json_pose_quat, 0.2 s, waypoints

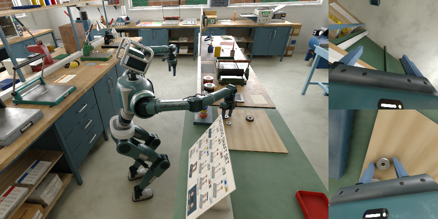R 600 -314 22, 0 1 -100, 98 18 0, 52. L 412 284 161, 0 0 -100, 0 100 0, 110. Base. Camera -134 -1245 807, 24 81 -54, 95 -31 -4
{"right": {"position": [0.600, -0.314, 0.022], "rotation": [0.002, -0.639, -0.769, -0.002], "gripper": 0.052}, "left": {"position": [0.412, 0.284, 0.161], "rotation": [0.000, 0.001, -1.000, 0.000], "gripper": 0.110}, "base": [0.000, 0.000, 0.000]}

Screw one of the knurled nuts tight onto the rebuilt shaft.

{"right": {"position": [0.600, -0.314, 0.023], "rotation": [-0.002, -0.639, -0.769, 0.000], "gripper": 0.022}}
